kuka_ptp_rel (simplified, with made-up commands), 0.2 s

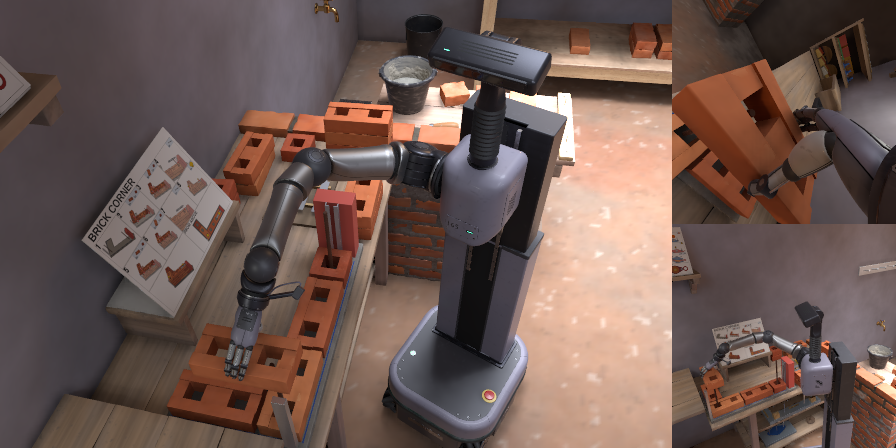R joints 115 38 61 66 -81 -49 1, 676 -206 291, 10 -20 -97, 92 40 1, 81, tips 14 -11 102, 18 100 97, 4 99 99, -10 99 97. Torso joints 755. Base. Camera 1048 384 1344, -53 -45 -72, -59 80 -7

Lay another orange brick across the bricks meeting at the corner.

PTP_REL {A1 -3.34, A2 0.47, A3 -0.94, A4 1.51, A5 -3.38, A6 3.93, A7 2.93}
SET_thumb({thumb_x -1.4, thumb_y 0.7, thumb_z -0.3})
